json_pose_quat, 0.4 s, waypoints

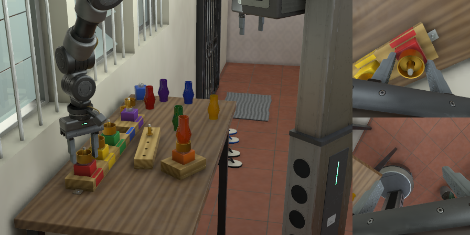R 515 -367 1057, 0 0 -100, 0 -100 0, 110. L 238 646 886, 0 0 -100, 12 99 0, 55. Base. Camera -908 1288 1511, 70 -61 -37, -65 -76 -1
{"right": {"position": [0.515, -0.367, 1.057], "rotation": [0.000, -1.000, 0.000, 0.000], "gripper": 0.110}, "left": {"position": [0.238, 0.646, 0.886], "rotation": [0.000, -0.059, -0.998, 0.000], "gripper": 0.055}, "base": [0.000, 0.000, 0.000]}

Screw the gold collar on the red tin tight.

{"left": {"rotation": [-0.001, 0.391, -0.920, 0.000], "gripper": 0.036}, "base": [0.000, 0.000, -0.001]}
